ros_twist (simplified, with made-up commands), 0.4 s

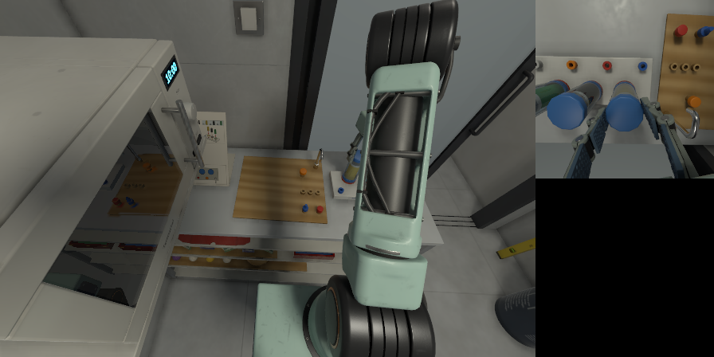R 570 -170 169, 0 0 -100, -28 96 0, 56. Base. Camera -5 139 760, 61 3 -79, 5 -100 0

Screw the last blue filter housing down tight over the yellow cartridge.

twist: {linear: {x: 0.001, y: -0.001, z: 0.001}, angular: {x: -0.01, y: -0.02, z: -1.97}}
gripper: {position: 0.051}
cmd_vel: {linear: {x: 0.000, y: 0.000}, angular: {z: 0.000}}
